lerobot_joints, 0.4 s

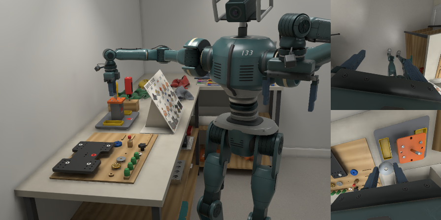R joints 100 121 -93 87 85 -96 30, 149 -690 210, 0 0 -100, -90 -43 0, 41. L joints 130 51 -115 86 -66 99 -149, 476 325 392, 0 0 -100, 0 -100 0, 110. Torso joints 491. Base. Camera 1353 554 673, -76 -56 -32, -58 81 -4
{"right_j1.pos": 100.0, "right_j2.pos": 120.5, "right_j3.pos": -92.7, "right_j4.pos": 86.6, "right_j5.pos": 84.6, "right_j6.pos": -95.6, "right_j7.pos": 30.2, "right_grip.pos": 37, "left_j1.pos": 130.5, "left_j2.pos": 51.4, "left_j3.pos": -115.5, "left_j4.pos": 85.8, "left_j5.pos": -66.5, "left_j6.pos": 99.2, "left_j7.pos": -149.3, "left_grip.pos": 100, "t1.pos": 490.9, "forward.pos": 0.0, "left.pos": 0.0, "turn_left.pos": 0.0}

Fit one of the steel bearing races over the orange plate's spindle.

{"right_j1.pos": 98.3, "right_j2.pos": 121.1, "right_j3.pos": -88.2, "right_j4.pos": 71.7, "right_j5.pos": 83.1, "right_j6.pos": -97.0, "right_j7.pos": 14.4, "right_grip.pos": 22, "left_j1.pos": 130.5, "left_j2.pos": 51.3, "left_j3.pos": -115.4, "left_j4.pos": 85.7, "left_j5.pos": -66.4, "left_j6.pos": 99.3, "left_j7.pos": -149.4, "left_grip.pos": 100, "t1.pos": 489.8, "forward.pos": -0.3, "left.pos": 0.0, "turn_left.pos": 0.0}
